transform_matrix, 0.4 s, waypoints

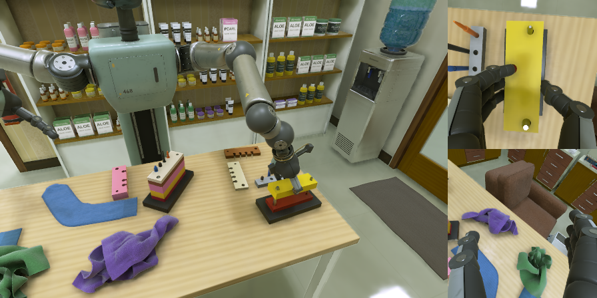R 478 -337 1163, 82 29 -50, 50 -79 36, 126, tips 0 -75 145, 23 74 147, 0 74 147, -23 74 147. L 675 346 916, -4 38 -93, 99 -10 -8, 47, tips 0 33 145, 23 -19 144, 0 -31 147, -23 -30 147. Base. Camera 1118 -110 1481, -73 35 -58, 43 91 1
right matrix: 0.291 0.496 0.818 0.478 0.541 -0.790 0.287 -0.337 0.789 0.360 -0.498 1.163; gripper: 0.126; thumb: 0.000 -0.075 0.145; index: 0.023 0.074 0.147; middle: 0.000 0.074 0.147; ring: -0.023 0.074 0.147
left matrix: 0.120 0.992 -0.040 0.675 0.922 -0.096 0.376 0.346 0.369 -0.082 -0.926 0.916; gripper: 0.047; thumb: 0.000 0.033 0.145; index: 0.023 -0.019 0.144; middle: 0.000 -0.031 0.147; ring: -0.023 -0.030 0.147
base: 0.000 0.000 0.000

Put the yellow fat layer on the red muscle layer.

right matrix: 0.290 0.496 0.819 0.479 0.542 -0.790 0.286 -0.337 0.789 0.361 -0.498 1.163
left matrix: 0.121 0.992 -0.037 0.675 0.923 -0.098 0.373 0.346 0.366 -0.079 -0.927 0.874; gripper: 0.032; thumb: 0.000 0.017 0.141; index: 0.023 -0.020 0.145; middle: 0.000 -0.017 0.143; ring: -0.023 -0.019 0.145
